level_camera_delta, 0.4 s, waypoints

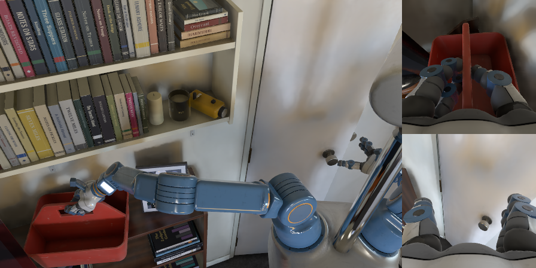R 599 963 892, -63 14 77, 75 -14 64, 115, tips 0 -72 116, 15 70 117, -15 70 117. L -428 970 658, -78 61 -8, -10 0 99, 2, tips 0 12 115, 15 -16 117, -16 -9 119. Camera 1182, 0 69 72, 100 0 0

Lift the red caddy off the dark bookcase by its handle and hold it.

R501500500 L502495500500500500498t500480483i500518488m502520487
